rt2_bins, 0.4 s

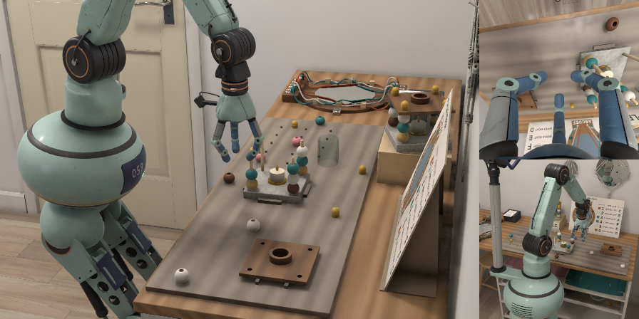R 382 -141 947, 0 1 -100, 62 79 0, 44, tips 0 -30 146, 26 15 146, -26 15 146. Base. Camera 832 -1617 1640, -26 87 -42, 96 27 -3

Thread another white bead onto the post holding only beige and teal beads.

0 121 56 117 128 128 106 176 128 128 128 128 128 128 128 128 128 128 128 128
